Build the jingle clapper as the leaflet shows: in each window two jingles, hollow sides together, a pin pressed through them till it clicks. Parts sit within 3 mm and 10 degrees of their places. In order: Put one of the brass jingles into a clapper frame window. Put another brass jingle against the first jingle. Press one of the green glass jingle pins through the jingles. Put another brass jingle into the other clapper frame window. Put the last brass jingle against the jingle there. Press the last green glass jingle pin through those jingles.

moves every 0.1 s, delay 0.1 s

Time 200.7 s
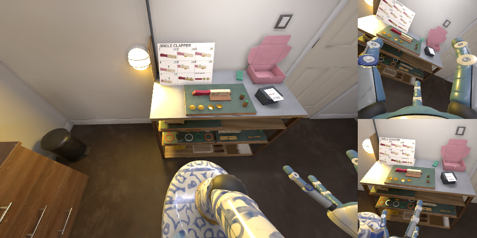C554 R596599277495519598600502505142t500418647i571541647m429541647e531543221

hold
B504499500
B514496500
B525492500
B529490500
B525492500
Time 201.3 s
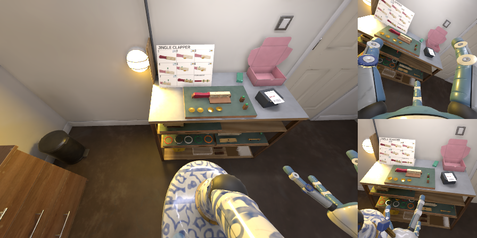C554 R596599277495519598600502505142t500418647i571541647m429541647e531543220

B515496500
hold
hold
hold
hold
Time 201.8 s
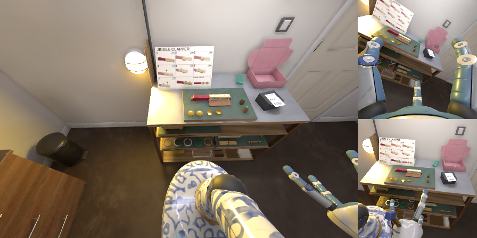C554 R596599277495519598600502505142t500418647i571541647m429541647e531543221

hold
hold
hold
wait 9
R497501504498498501500t500501500i499500500m501500500
R494503509495496502500t500507500i494497500m506497500
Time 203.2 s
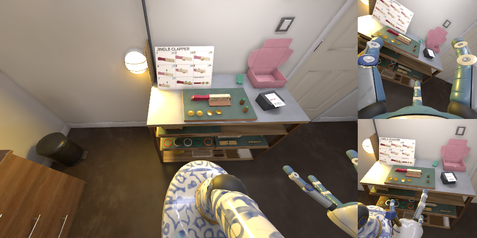C554 R596599277495519598600502505142t500418647i571541647m429541647e531543221

R490505516490494503500t500512500i490494500m510494500
R485507522486492504500t500511500i490494500m510494500
R481509527484490505500t500509499i491495499m509495499
R480510529483490504500t500506500i491495500m509495500
R479511531482490504500t500505500i491494500m509494500
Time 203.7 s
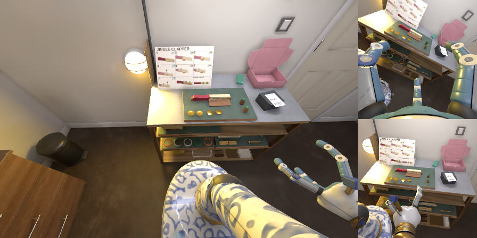C554 R589603287482537591598510516121t500431647i559534647m441534647e532537234

R478512531481491503500t500505500i490494500m510494500
R479511531482492502500t500507500i490494500m510494500
R478511532482493500500t500508500i490494500m510494500
R476512535481493499500t500508500i490494499m510494499
R474514537480494498500t500508500i490494496m510494496
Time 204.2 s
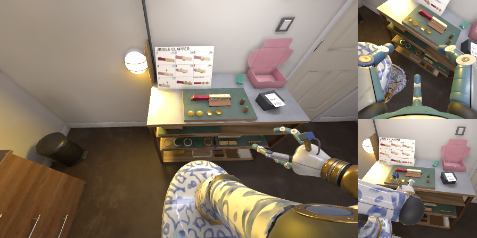C554 R577610303466565569594522526093t500441647i545526647m455526647e527535240

R474515538480495497500t500508500i489494491m510494491
R474515538481496495500t500509500i489494488m511494488
R472517542481497493500t500510498i494497492m506497492
R469519545482497492500t500512492i497498494m504498494
R467521547483498490500t500512489i498499497m502499497
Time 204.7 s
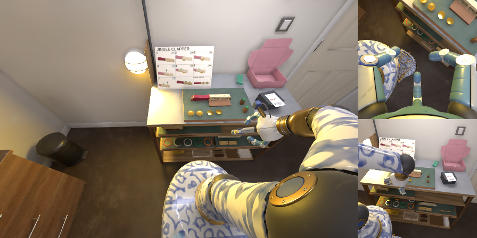C554 R561620325469589532594524525058t500456646i529517635m471517635e531532251

R466522548484500489500t500511490i500500499m500500499
R467523547487501489500t500509498i493496497m507496497
R467524547490502489500t500497503i499500500m501500500
R468525546493504489500t500499499
R468526545494506489500t500502496i498499499m501499499
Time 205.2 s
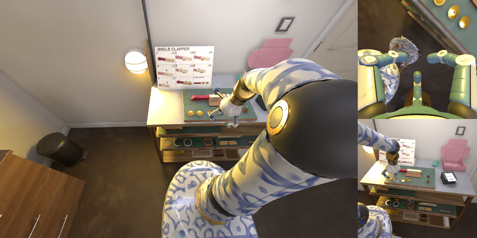C554 R544634348488599506598511519045t500467638i525515632m475515632e538533277

R468528547496509491500t500508494i491495495m508495495
R469530547498512492500t500501498i501500500m499500500
R471531545500516494500t500499498
R473532543501519496500t500497500
R477532539502522499500
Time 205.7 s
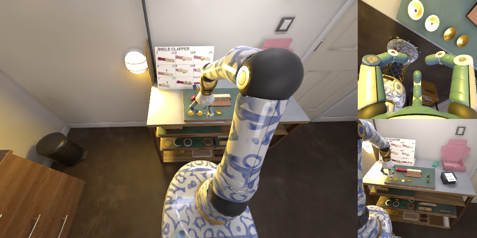C554 R529648370502600499600498500041t500470633i524514631m476514631e537541303

R482529533502524501500
R487524525502523502500
R491519519502520502500
R495512512501514501500
R498507507501509501500
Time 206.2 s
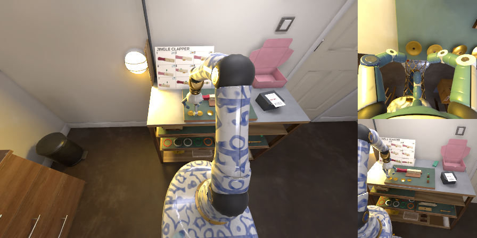C554 R520663386501600499591499458046t500469633i526515632m474515632e531554322

hold
R500500501
hold
hold
R497511499
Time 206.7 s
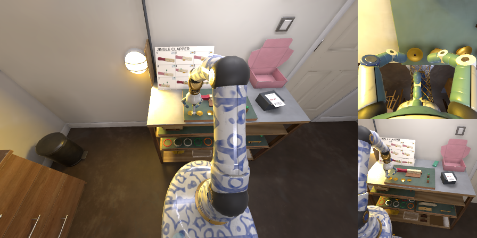C554 R519664387500600500589500454046t500469633i526515632m474515632e531555322

R494522497
R495524498
R499519499
R501510499
hold
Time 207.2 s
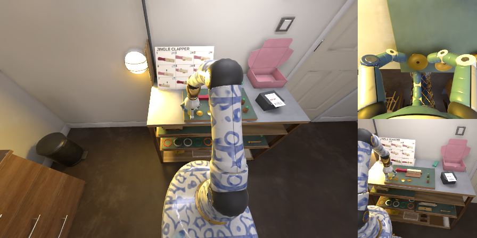C554 R518674387500600499589500454046t500469633i526515632m474515632e529558326

R500500500
hold
Rt500502499i498499500m502499500
Rt500504499i496498500m504498500
hold
Rt500504500i496498500m504498500
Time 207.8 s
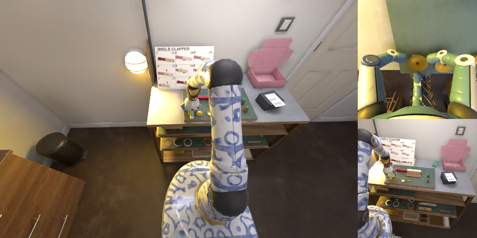C554 R518674387500600500589500454041t500471632i524514633m476514632e529559326

Rt500505500i500499500m501500500
Rt500501500i498499499m502499499
Rt500503498i495497497m505497497
hold
R500499500i494497498
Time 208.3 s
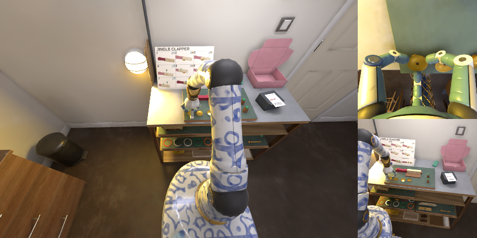C554 R518674387500600500589500454036t500474632i523513632m478513632e529559326

R500496500i496498499
R502491501m503498499
R509485504
R519482508
R533487515t500503500i496498499m504498499
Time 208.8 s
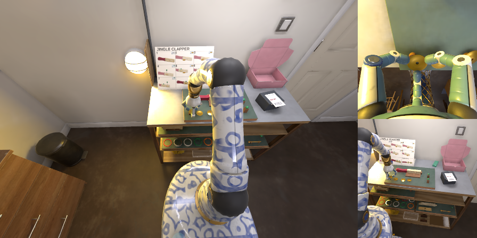C554 R521669388500600500589500454034t500474632i521513632m478512632e531557324

R545494521i496498498
R550500523
R551501522
R551500523e526518512
R549499522e526519512
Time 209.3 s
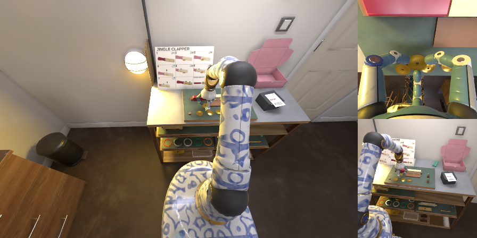C554 R545667399500600499589500454034t500475633i521513632m478512632e541562329

R545500520e522519511
R535500516e516517508
R520500509
hold
hold
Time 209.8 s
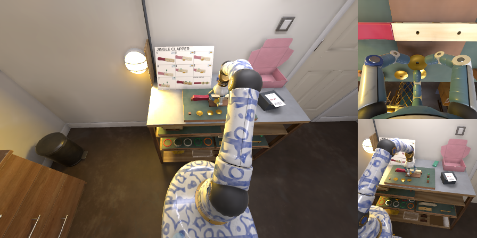C554 R562667407499600500589500454034t500475633i521513632m478512632e551571334

hold
R500510500
R500520500501501499500
R500520500
R500513499
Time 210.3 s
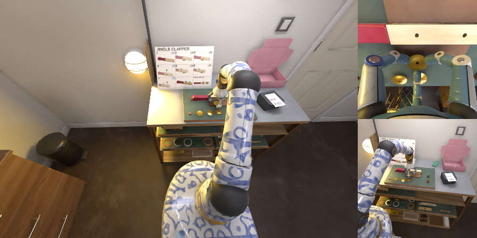C554 R562673407500600500588500453034t500475633i521513632m478512632e551573335

R500506500
R499505500
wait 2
Rt500501500i498498500m502499500
Rt500500501i499500500m501500500
Rt500499500i501500500m499500500
Rt500498500i502501500m498501500
Rt500497500i503501500
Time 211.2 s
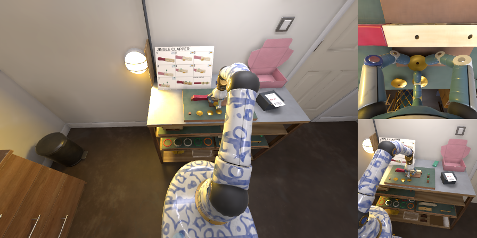C554 R562674408501600501588500453036t500474632i522513631m478513631e551574336

Rt500496501i503502501m497502501
Rt500496501i503502501m497502501
Rt500495501i503502501m497502501
Ri503502501m499501500
Rt500496501i503502501
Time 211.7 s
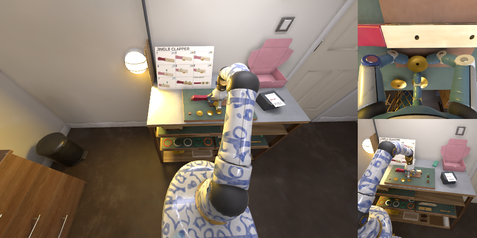C554 R562675408500600501588500453042t500471631i524514631m474515632e551574336

R500501500t500496502
Ri503502502
hold
R499501500499500500500i503502502
Rt500498502
hold
R500497499
R500488496
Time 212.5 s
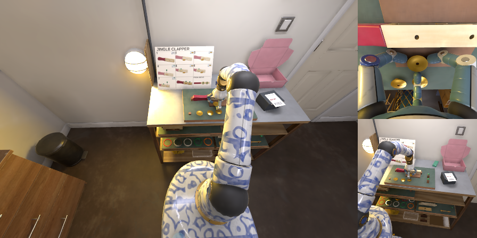C554 R562674407500600500588500453045t500469632i526516632m474515632e551574336

R493481485t500500501i500501500
R482480469t500501500i499499500m499500501
R473484459t500501499
R469490459t500501499
R476495470
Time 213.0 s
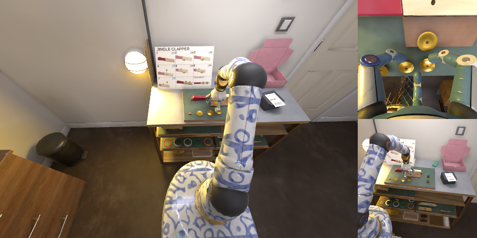C554 R554666394501600501588500453046t500469633i527516633m474515632e545558325

R487497485
hold
R500500500
hold
R501506500501497503500
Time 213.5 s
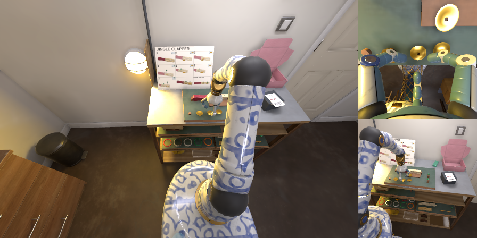C554 R549666388501600500588499453046t500469633i527516633m473515632e543555322

R502517501502492506500
R503523501502491507500e522512508
R502522501501494505500
R500515500
R499507500
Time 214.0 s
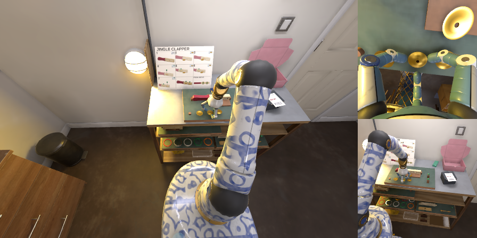C554 R550675388492600502592508463046t500469633i527516633m473515632e550560325

hold
hold
Rt500501500i497498500m502499500
Rt500504500i495497500m504498500
hold
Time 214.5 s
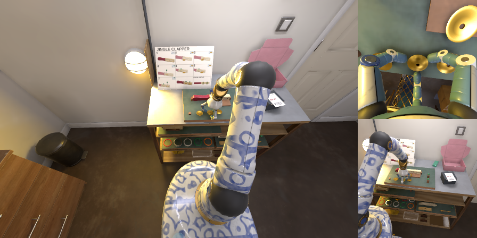C554 R550676388492600502592508463043t500470633i525514633m475515632e550560326

Ri495497500m504498500
Rt500505500i500500499m504498500
Rt500501500i498499499m501499500
Rt500503499i495497497m504498498
Ri495497498m503498498
